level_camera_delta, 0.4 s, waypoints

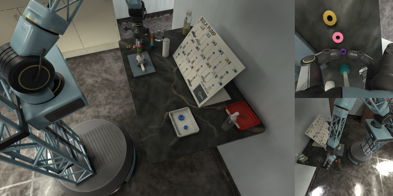R -76 795 976, 2 100 10, 24 -10 97, 17, tips 0 -22 158, 30 124 157, 0 19 160, -30 121 160. Camera 1551, -3 83 55, 100 4 0

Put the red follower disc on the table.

R500438482499500500508t500496500i500502498m500504500r500504496
